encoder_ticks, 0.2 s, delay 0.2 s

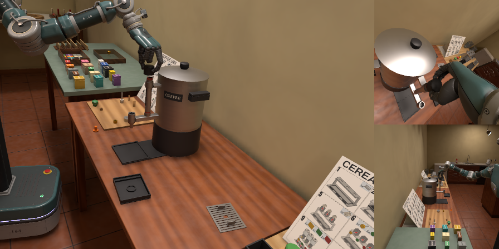R joints 48 53 -24 81 32 -87 43, 622 -468 361, 1 0 -100, 76 -65 0, 32, tips 15 23 124, 24 70 125, 6 71 125, -10 43 56, -22 41 51. Torso joints 809. Base. Camera 448 -1479 656, 29 85 -45, 96 -27 12
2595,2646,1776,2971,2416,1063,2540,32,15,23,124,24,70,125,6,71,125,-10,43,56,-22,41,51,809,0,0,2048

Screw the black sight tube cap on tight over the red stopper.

2595,2638,1769,2959,2406,1072,2539,18,16,36,121,23,65,124,6,64,123,-10,43,56,-21,41,52,809,0,0,2048
